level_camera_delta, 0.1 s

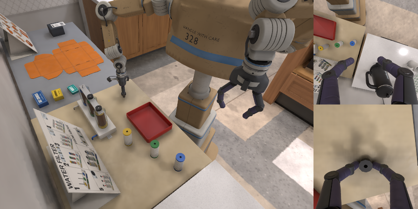R -182 872 927, 0 100 -1, -20 1 98, 28, tips 0 -23 146, 0 22 146. L 249 425 394, 0 100 0, 83 0 -56, 54, tips 0 35 146, 0 -35 147. Base. Camera 888, 3 72 69, 100 -4 0

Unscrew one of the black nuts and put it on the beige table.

R499501500500500500507t500496500i500503500 L500500500500500500501t500500500i500500500
